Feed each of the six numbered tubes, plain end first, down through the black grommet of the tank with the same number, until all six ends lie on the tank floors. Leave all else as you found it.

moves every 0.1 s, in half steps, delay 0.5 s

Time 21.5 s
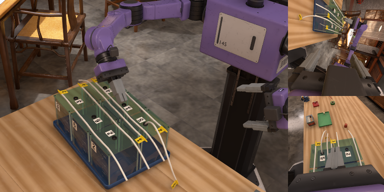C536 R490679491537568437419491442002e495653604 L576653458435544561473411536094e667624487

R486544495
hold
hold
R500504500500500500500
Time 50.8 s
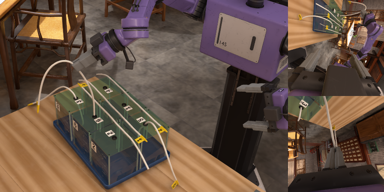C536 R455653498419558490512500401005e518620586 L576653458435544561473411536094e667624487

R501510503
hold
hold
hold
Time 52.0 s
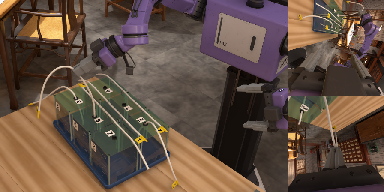C536 R455657499419558490512500401005e516622587 L576653458435544561473411536094e667624487

R519606508
R523604508
R525594510
R526584508
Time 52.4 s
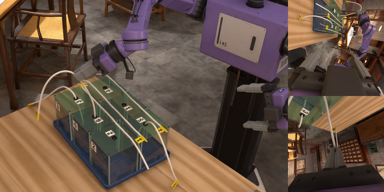C536 R456662499419557490512500401005e515623587 L576653458435544561473411536094e667624487

R523564506
R517548504
R511528502
hold
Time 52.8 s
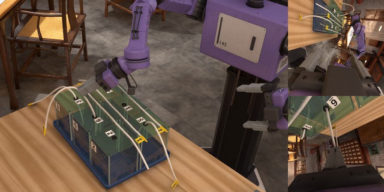C536 R457677500419557490512500401005e512628587 L576653458435544561473411536094e667624487

hold
hold
hold
R500500500500500500510
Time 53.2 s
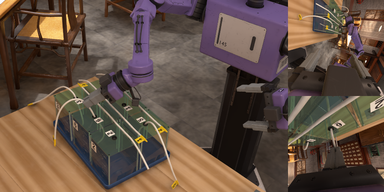C536 R461690501419557490512500401005e512631586 L576653458435544561473411536094e667624487

R500500500500500500509
hold
hold
hold
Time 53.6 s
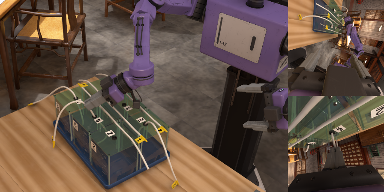C536 R462692501419557490512500401005e511631586 L576653458435544561473411536094e667624487

hold
hold
hold
hold
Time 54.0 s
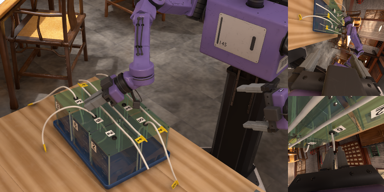C536 R462692501419558490512500401014e511631586 L576653458435544561473411536094e667624487

hold
R502498501
R511490502
R524480504
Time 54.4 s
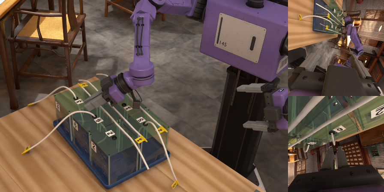C536 R462692501419558490512500401014e511631586 L576653458435544561473411536094e667624487

R545458516496504495500
R563438533490508486500
R573430559482518473500
R576432588472528459500e466442593
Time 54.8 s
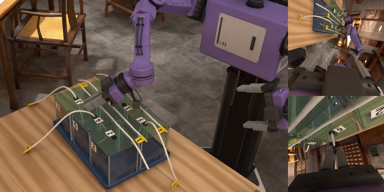C536 R462692501419558490512500401014e512631586 L576653458435544561473411536094e667624487

R570452603469538450500
R564472609466544446500
R558494604469548443500
R554506599471552442500
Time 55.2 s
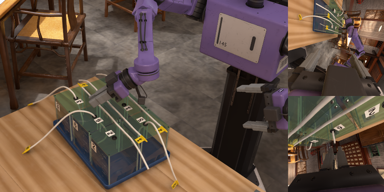C536 R467688503420559490511498401014e512627588 L576653457435544562473411535094e667624487

R548516590476554443500
R542524581479556442500
R535532570482558444500
R530538559486558445500
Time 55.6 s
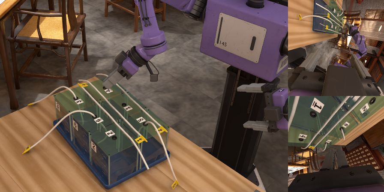C536 R477679515431572491497485401014e506619603 L576653458435544562473410535094e667624487

R525544546491560446500
R519548537495560446500
R514554526498554453500
R509558518500544461500
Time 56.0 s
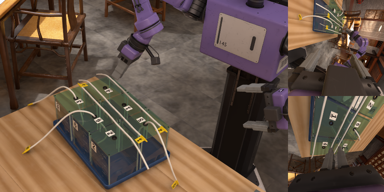C536 R485680529453588494465475409014e500621617 L576653458435544562473411535094e667624487

R505556511501528474500
R503548507
R502532504
R502518501
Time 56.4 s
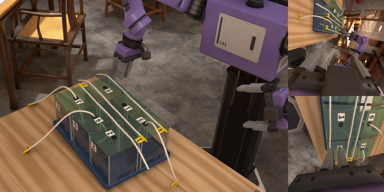C536 R490686538479598498434484427014e495628624 L576653458435544561473411536094e667624487

hold
hold
hold
hold
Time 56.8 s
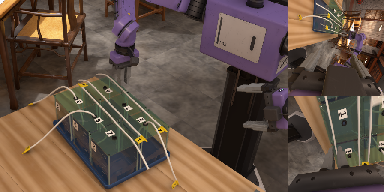C536 R491695541499600500417499444014e493634625 L576653458435544561473411536094e667624487

R500508500
R500516500
R500526500
R500530500
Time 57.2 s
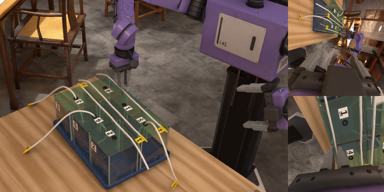C536 R491697541500600500417500445014e493635625 L576653458435544561473411536094e667624487

R500528500
R500522500
R500514500
hold
R502504501
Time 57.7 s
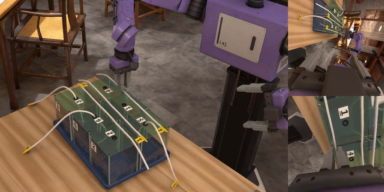C536 R491699541500600500417500445014e493635625 L576653458435544561473411536094e667624487

hold
R500502500500500500492
R500500500
hold
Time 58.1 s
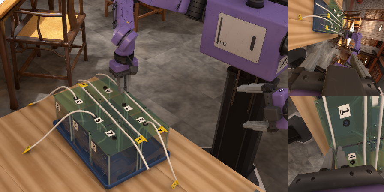C536 R491703541500600500417500445014e492637624 L576653458435544561473411536094e667624487

hold
hold
R500500500500500500497
hold
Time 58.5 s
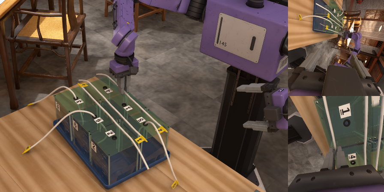C536 R491704541500600500417500445005e492637624 L576653458435544561473411536094e667624487

hold
R500478500499500502507
R499450502
R500404500494500506500
R500366500489500509500e511456527
